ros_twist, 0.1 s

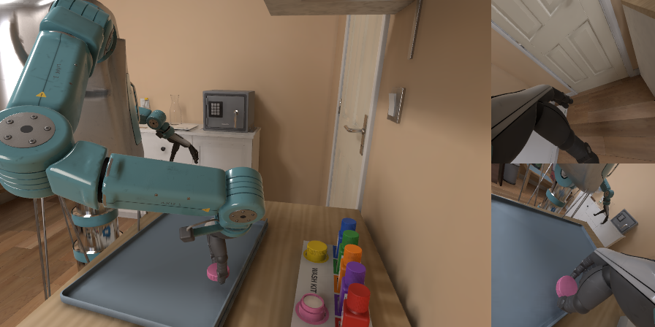R 256 -436 54, 1 0 -100, 7 100 0, 25, tips 15 18 125, 15 72 126, 6 44 74. L 335 369 44, 0 0 -100, -100 0 0, 96, tips 15 12 123, 21 -106 124, 4 -106 125. Base. Camera 111 -915 419, 37 89 -28, 93 -38 2

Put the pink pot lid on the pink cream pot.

right_twist: {linear: {x: 0.166, y: -0.184, z: 0.075}, angular: {x: -0.01, y: 0.00, z: -1.03}}
right_gripper: {position: 0.010}
right_thumb: {thumb_x: 0.005, thumb_y: 0.025, thumb_z: -0.002}
right_index: {index_x: 0.005, index_y: -0.021, index_z: -0.007}
right_middle: {middle_x: 0.000, middle_y: 0.000, middle_z: 0.000}
left_twist: {linear: {x: 0.000, y: 0.000, z: 0.000}, angular: {x: 0.00, y: 0.00, z: 0.00}}
left_gripper: {position: 0.096}
left_thumb: {thumb_x: 0.000, thumb_y: 0.000, thumb_z: 0.000}
left_index: {index_x: 0.000, index_y: 0.000, index_z: 0.000}
left_middle: {middle_x: 0.000, middle_y: 0.000, middle_z: 0.000}
cmd_vel: {linear: {x: 0.000, y: 0.000}, angular: {z: 0.00}}
